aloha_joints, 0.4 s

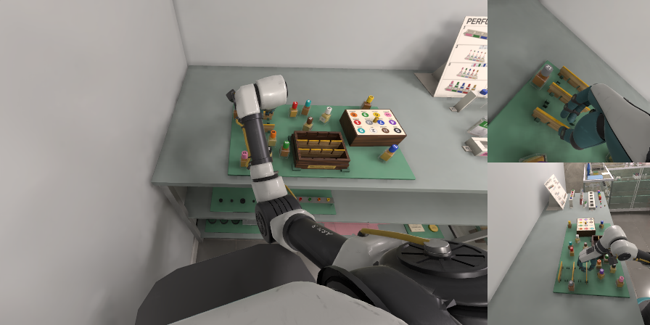R joints 33 -5 93 -16 -88 14, 581 -230 69, 0 0 -100, 96 -29 0, 13, tips 15 33 125, 24 61 126, 7 61 125, -10 40 66, -22 39 59. Torso joints 349. Base. Camera 80 -23 579, 55 -16 -82, -28 -96 1
[0.575, -0.091, 1.624, -0.271, -1.539, 0.239, 0.13, 0.015, 0.033, 0.125, 0.024, 0.061, 0.126, 0.007, 0.061, 0.125, -0.010, 0.040, 0.066, -0.022, 0.039, 0.059, 0.349, 0.000, 0.000, 0.000]

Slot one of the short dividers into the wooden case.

[0.554, -0.086, 1.610, -0.271, -1.508, 0.255, 0.13, 0.015, 0.033, 0.125, 0.024, 0.061, 0.126, 0.007, 0.061, 0.125, -0.010, 0.040, 0.065, -0.021, 0.039, 0.059, 0.349, 0.000, 0.000, 0.000]
